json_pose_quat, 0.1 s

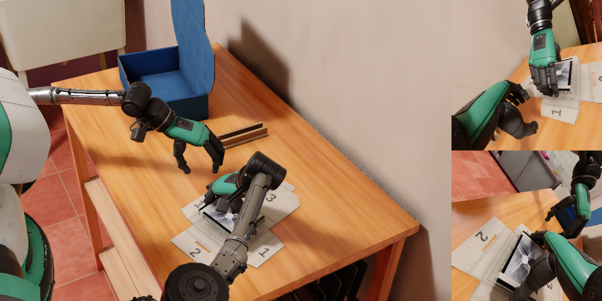R 502 166 37, 12 4 -99, -48 88 -3, 96, tips 15 -20 119, 21 112 120, 4 111 123, -12 111 119, -28 104 102. L 470 296 79, 18 -7 -98, -91 36 -19, 51, tips 15 -14 124, 21 -79 125, 4 -79 125, -13 -79 121, -28 -82 109. Camera 238 -678 924, 22 75 -62, 96 -28 0
{"right": {"position": [0.502, 0.166, 0.037], "rotation": [0.062, -0.246, 0.967, 0.002], "gripper": 0.096, "thumb": [0.015, -0.020, 0.119], "index": [0.021, 0.112, 0.120], "middle": [0.004, 0.111, 0.123], "ring": [-0.012, 0.111, 0.119], "little": [-0.028, 0.104, 0.102]}, "left": {"position": [0.470, 0.296, 0.079], "rotation": [0.052, -0.558, 0.824, -0.080], "gripper": 0.051, "thumb": [0.015, -0.014, 0.124], "index": [0.021, -0.079, 0.125], "middle": [0.004, -0.079, 0.125], "ring": [-0.013, -0.079, 0.121], "little": [-0.028, -0.082, 0.109]}}

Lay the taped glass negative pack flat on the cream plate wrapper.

{"right": {"position": [0.502, 0.166, 0.027], "rotation": [0.053, -0.250, 0.967, 0.000], "thumb": [0.011, 0.004, 0.125], "index": [0.021, 0.092, 0.126], "middle": [0.005, 0.098, 0.125], "ring": [-0.012, 0.103, 0.121]}, "left": {"position": [0.469, 0.296, 0.079], "thumb": [0.015, -0.013, 0.124], "index": [0.021, -0.080, 0.126], "middle": [0.004, -0.079, 0.126]}}
